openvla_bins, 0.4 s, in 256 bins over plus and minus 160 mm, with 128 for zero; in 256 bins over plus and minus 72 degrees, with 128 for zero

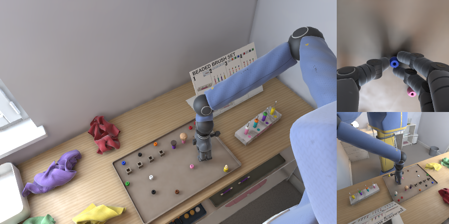R 165 208 1391, 4 59 80, 30 76 -58, 8, tips 0 -17 176, 15 17 177, -15 11 178. Base. Camera 1258, -6 -61 -79

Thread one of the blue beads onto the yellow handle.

125 108 102 128 128 128 0 128 128 128 128 128 128 128 128 128 128 128 128
